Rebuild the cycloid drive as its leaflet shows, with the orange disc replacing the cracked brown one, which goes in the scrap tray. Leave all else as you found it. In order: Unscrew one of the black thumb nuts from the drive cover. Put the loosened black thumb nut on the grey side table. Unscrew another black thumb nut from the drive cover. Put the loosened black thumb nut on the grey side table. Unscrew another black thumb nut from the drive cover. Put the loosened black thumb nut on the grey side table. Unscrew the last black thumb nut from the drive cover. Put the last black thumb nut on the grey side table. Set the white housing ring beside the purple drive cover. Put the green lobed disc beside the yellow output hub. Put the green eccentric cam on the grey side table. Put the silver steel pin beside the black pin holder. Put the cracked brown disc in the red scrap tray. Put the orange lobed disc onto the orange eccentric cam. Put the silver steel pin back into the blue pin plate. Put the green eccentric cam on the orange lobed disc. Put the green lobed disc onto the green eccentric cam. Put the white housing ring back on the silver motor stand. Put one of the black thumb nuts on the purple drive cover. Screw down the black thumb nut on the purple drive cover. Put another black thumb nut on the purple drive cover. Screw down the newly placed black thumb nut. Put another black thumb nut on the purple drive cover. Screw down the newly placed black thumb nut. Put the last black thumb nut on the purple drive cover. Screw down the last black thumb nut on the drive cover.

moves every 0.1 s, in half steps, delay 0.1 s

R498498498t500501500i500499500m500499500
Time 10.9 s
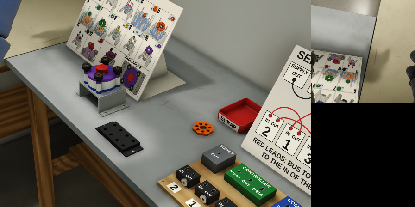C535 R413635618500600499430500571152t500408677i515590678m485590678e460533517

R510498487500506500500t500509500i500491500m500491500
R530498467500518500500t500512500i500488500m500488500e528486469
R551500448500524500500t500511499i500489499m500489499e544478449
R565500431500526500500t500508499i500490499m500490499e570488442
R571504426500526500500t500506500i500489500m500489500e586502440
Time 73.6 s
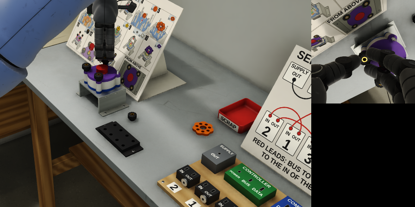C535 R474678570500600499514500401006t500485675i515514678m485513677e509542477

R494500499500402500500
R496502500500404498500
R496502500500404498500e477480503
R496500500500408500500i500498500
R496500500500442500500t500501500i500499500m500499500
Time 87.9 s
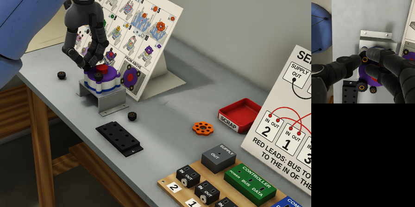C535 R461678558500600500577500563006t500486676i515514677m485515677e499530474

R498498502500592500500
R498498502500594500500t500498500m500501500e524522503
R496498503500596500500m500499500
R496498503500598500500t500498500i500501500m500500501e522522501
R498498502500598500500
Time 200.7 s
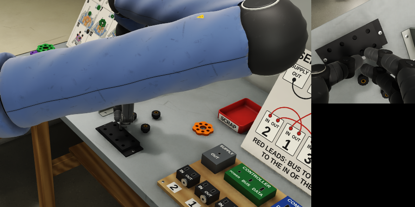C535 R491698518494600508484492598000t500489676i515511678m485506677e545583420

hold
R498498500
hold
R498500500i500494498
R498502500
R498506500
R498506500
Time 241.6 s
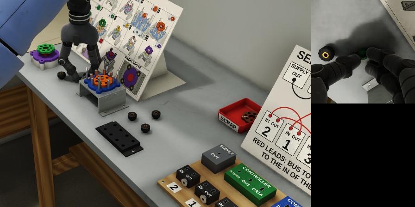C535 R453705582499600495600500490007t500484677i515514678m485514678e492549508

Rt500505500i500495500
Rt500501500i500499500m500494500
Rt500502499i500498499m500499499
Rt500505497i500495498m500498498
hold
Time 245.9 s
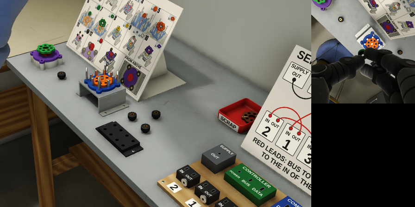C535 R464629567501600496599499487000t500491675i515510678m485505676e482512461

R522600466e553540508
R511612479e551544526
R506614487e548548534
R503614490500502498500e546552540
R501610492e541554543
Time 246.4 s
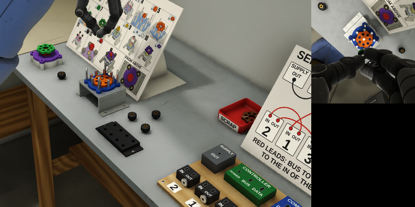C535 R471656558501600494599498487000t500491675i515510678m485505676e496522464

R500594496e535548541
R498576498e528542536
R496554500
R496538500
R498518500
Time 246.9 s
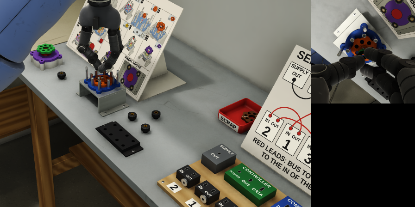C535 R472681556502600494599497486000t500491675i515510678m485505676e504534474

hold
hold
R498500500
R500504498
R500506498
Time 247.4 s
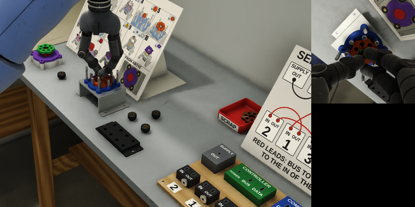C535 R472684556502600494599497486000t500491675i515510678m485505676e505536475

R498504500
R496502502
R496500502
hold
R496500502
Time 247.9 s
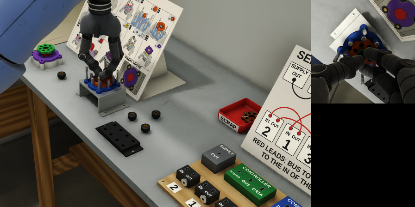C535 R472685556502600494599497486000t500491675i515510678m485505676e505537476

hold
R498500500
hold
hold
hold
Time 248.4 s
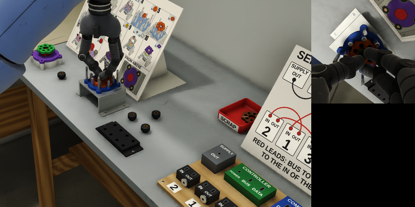C535 R472686556502600494599497486000t500491675i515510678m485505676e505537476

R496500500
hold
Rt500502499i500497498m500501500
R498498500t500497501i500501500m500505501
Rt500493502i500503500m500508502
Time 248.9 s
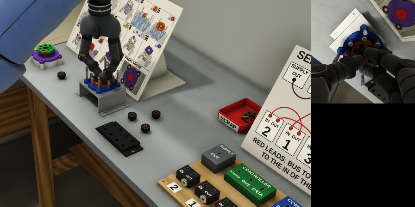C535 R472686556502600494599497486000t500491675i515510678m485506676e505537476

Rt500493502i500504501
hold
hold
hold
Rm500501500
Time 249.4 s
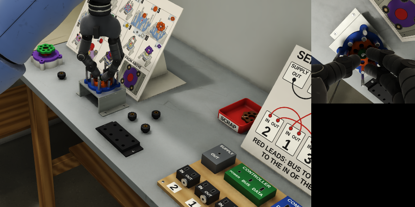C535 R472686556502600494599497486007t500484677i515514678m485513678e506537476

R496488500
R496478500
R498468500
R498464500
R498474502
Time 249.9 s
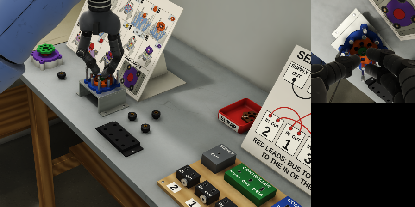C535 R472682556502600494599497486007t500484677i515514678m485514678e505535474

hold
hold
hold
R496490500e494492497
R496480500500502500500t500496500i500504500m500504500e493488491
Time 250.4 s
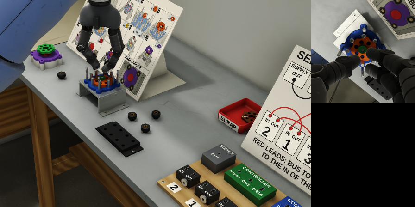C535 R472679557502600494599497486007t500484677i515514678m485514678e504534473

R496468502500508498500t500488500i500512500m500512500e497490488
R491466507500518500500t500480500i500520500m500520500e499494492
R473472527502536500500t500477500i500524500m500524500
R452482551502554500500i500517500m500517500
R433494570502560500500
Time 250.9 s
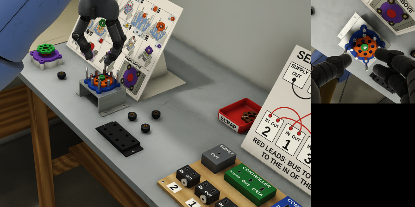C535 R470672559501600495596497471045t500465677i515532678m485532678e502531472

R421502585502560500500e478530584
R415508588502562500500e473534591
R415512588502562500500e473540591
R417518587504560498500e473546591
R417524587504560498500e469550591
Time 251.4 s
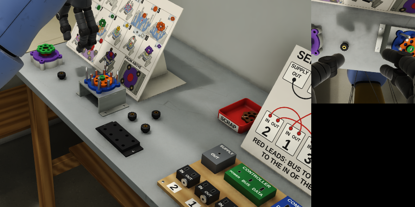C535 R449674581499600496564497423062t500457677i515541678m485541678e495539494

R417528587504562498500e463552590
R419534583504562498500e461556588
R433538568504560498500e469558577
R450540550502558498500e480556562
R470536531502550498500
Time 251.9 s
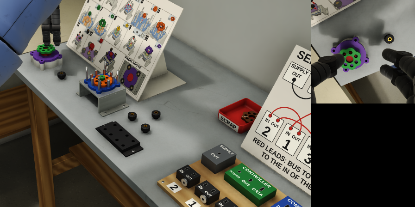C535 R428682604499600498510498401062t500457677i515541678m485541678e484552518

R486532514504538498500
R494520503504520500500
R496504498502506500500
R498498498
hold
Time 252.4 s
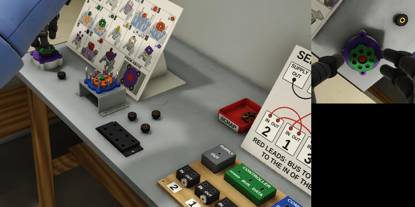C535 R424689608500600500481500402062t500457677i515541678m485541678e484560525

hold
R498498500
R498506500
R500520500
R500526500
R500522500500502500500
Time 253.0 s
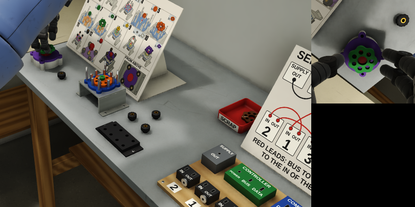C535 R424692608500600500482500402062t500457677i515541678m485541678e484562525

R498514498
hold
hold
Rt500505500i500495500m500496500
Rm500495500
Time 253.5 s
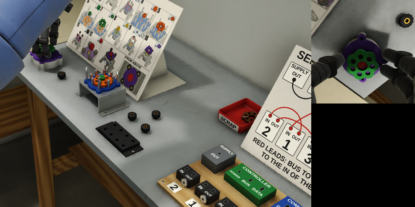C535 R425695608500600500481500402062t500457677i515541678m485541678e485564526

Rt500506500i500494500m500495500
Rt500506500i500494500m500495500
Rt500501500i500494500m500499500
R498498500i500494500
Ri500494500
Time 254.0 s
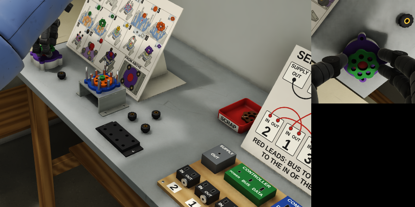C535 R425695608500600500481500402051t500462677i515533678m485538679e485564526

Ri500494500
Ri500494500
Rt500503499i500499499m500498499
Rt500507498i500497498m500496499
Rm500496499
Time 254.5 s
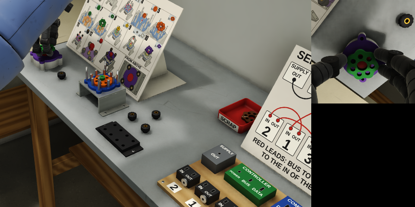C535 R425695608500600500481500402049t500461677i515528679m485537678e485564526

hold
hold
R498490500
R498482500
R498472500500502500500
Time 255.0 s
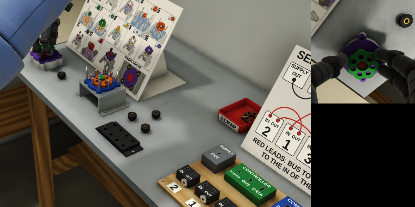C535 R425694608500600500481500402048t500463676i515528678m485537678e485564526

R500464496500506500500
R512458483500518500500
R528456467500530500500e529480463
R549458446498536500500e547478445
R563460429498536500500
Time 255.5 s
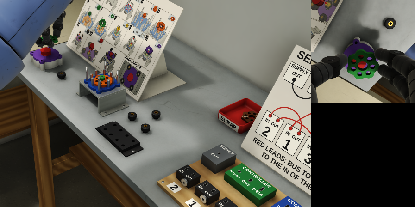C535 R429684603500600500465500406048t500463676i515528678m485537678e488559520

R570464420500536500500
R575470416500536500500
R575476416498534500500e567492411
R575480416496534500500e559492412
R575484416496536500500e559500410
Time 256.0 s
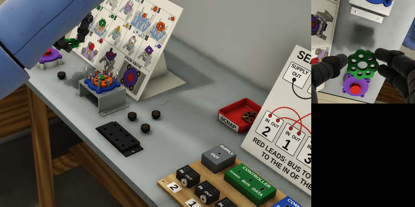C535 R450676581500600501436501423048t500463676i515528678m485537678e508555497

R575488416498536500500e560506407
R575494416498536500500e558510404
R570502420498534500500e551514412
R552520440498528500500e539522440
R530534465498522500500
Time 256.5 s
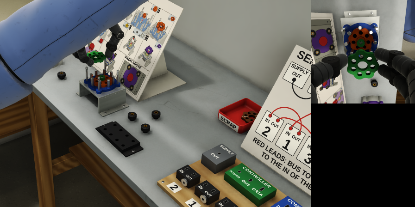C535 R470676559499600501414500449048t500463676i515528678m485537678e524556471

R512540485
R502534496498504498500
R496518500
R496504500
hold
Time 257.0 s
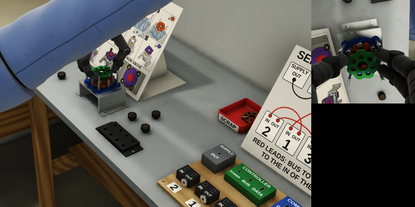C535 R473684556500600500410500456048t500463676i515528678m485537678e528562469

hold
R498502502
R498508502
R496510502
R496510500
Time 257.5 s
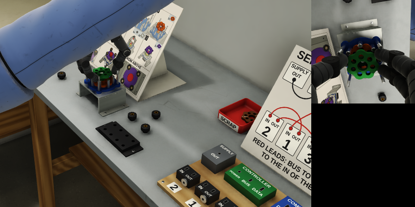C535 R473685556500600500410500456048t500463676i515528678m485537678e528563469

R496508500
R498508500
R498506500
R498504500
R498504502
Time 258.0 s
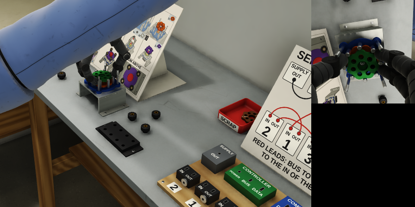C535 R473688556500600500410500456048t500463676i515528678m485537678e529565470

R498504502
R496502500
hold
hold
hold
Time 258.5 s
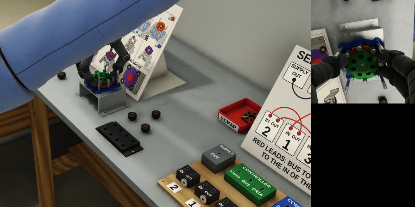C535 R473689556500600500410500456048t500463676i515528678m485537678e529566471

hold
hold
Rt500504499
Rt500502500i500498500m500498500
Rt500499500i500501500m500501500
Rt500498500i500502500m500502500
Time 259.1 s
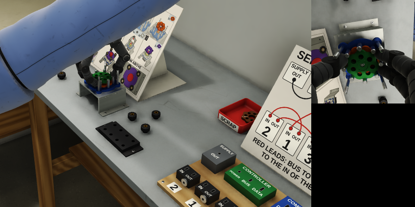C535 R473689556500600500410500456048t500462677i515529678m485537678e529566471

Rt500497500i500503500m500503500
Rt500496500i500504500m500504500
Ri500511500
Rm500501500
hold
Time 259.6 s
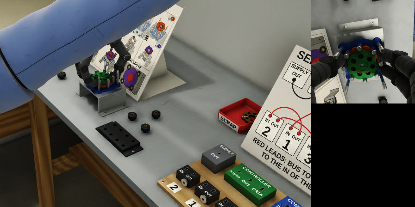C535 R473689556500600500410500456059t500458677i515537678m485542678e529565471

Ri500503500
hold
R498492500
R498484500
R498472500e495484489
R498464502t500498500i500502500m500502500e494480487
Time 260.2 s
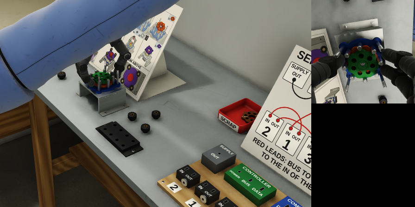C535 R473688556500600500410500456061t500457677i515541678m485541678e529565470

R494452503t500490500i500510500m500510500e491476489
R487442508500498500500t500483500i500517500m500517500e485470492
R464452534500496500500e475476527
R436476565498494500500e461488574
R419496585498492500500e451496601
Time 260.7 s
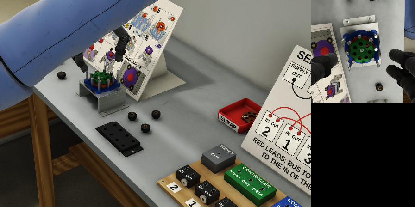C535 R470676559500600501411500454090t500443677i515555678m485556678e524557470

R415506588500492500500e447504602
R417514585502492500500e448512598
R417518583502492500500e446518596
R415520582502492500500e442520596
R415524584502492500500e438524593
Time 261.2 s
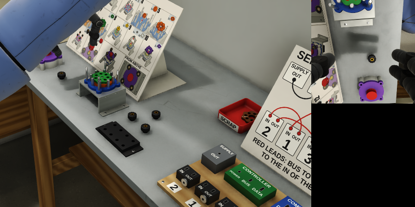C535 R448678582500600499415500448095t500440677i515558678m485558678e509557498

R417532583502492500500e437530591
R422538579502492500500e435532587
R433540568502492500500
R447540552502492500500
R466540532504492500500
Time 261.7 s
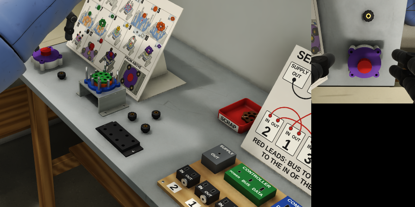C535 R427687604500600499419499441095t500440677i515558678m485558678e490564522

R484536516504494500500
R495524505
hold
hold
hold
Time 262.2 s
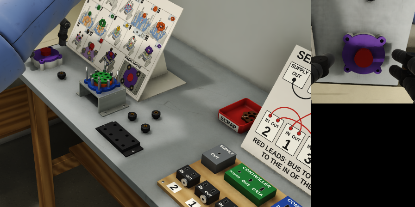C535 R422695609499600500421500438095t500440677i515558678m485558678e486570528

hold
R498518500
R498538500
R498540500
R498530500
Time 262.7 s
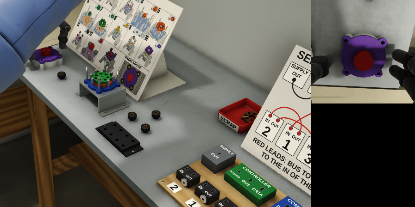C535 R422699609500600500421500438095t500440677i515558678m485558678e487573530

R498522498e497512508
R496516498e495508505
Re498506504
R498500500
Rt500505500i500496500m500496500
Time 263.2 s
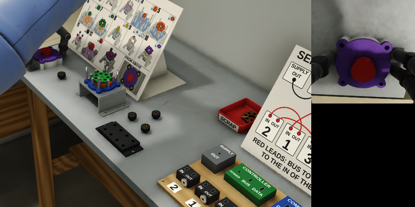C535 R422705609500600500421500438095t500440677i515558678m485558678e487575531

Rt500506500i500495500m500495500
Ri500495500m500495500
Rt500504500i500495500m500495500
Rt500504500i500495500m500495500
Rt500504500i500495500m500495500
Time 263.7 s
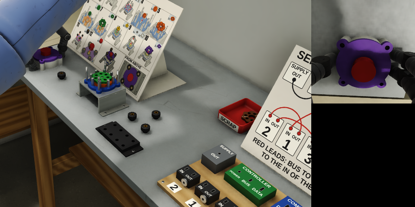C535 R422705609499600500421500438084t500446677i515553678m485553678e487575531

Rt500505500i500495500m500495500
Rt500500501i500495500m500495500
Rt500504500i500497500m500497500
Rt500512498i500492499m500492499
Rt500521496i500487498m500487498
Rt500521496i500485498m500485498
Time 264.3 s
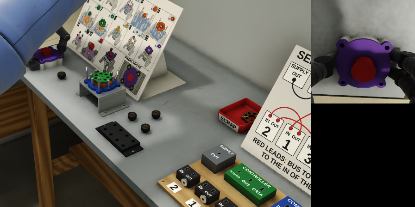C535 R422705609500600500421500438075t500450676i515548678m485548678e487575531

Rt500522497i500483498m500483498
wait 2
R498490500
R498482500
R500472498
R503464494
R512454485
